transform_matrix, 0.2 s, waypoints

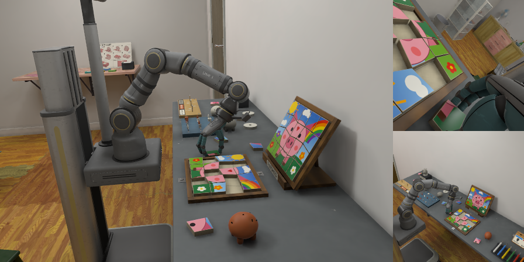R 367 -224 16, 0 -1 -100, -98 -20 0, 38, tips 13 12 105, 20 62 105, 6 63 105. Base. Camera 259 -1147 420, 6 94 -33, 100 -8 -5
matrix: 0.204 -0.979 0.005 0.367 -0.979 -0.204 -0.014 -0.224 0.015 -0.002 -1.000 0.016; gripper: 0.038; thumb: 0.013 0.012 0.105; index: 0.020 0.062 0.105; middle: 0.006 0.063 0.105
base: 0.000 0.000 0.000

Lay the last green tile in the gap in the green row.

matrix: 0.204 -0.979 0.005 0.366 -0.979 -0.204 -0.014 -0.224 0.015 -0.002 -1.000 0.023; gripper: 0.023; thumb: 0.013 0.022 0.104; index: 0.019 0.059 0.104; middle: 0.006 0.058 0.104
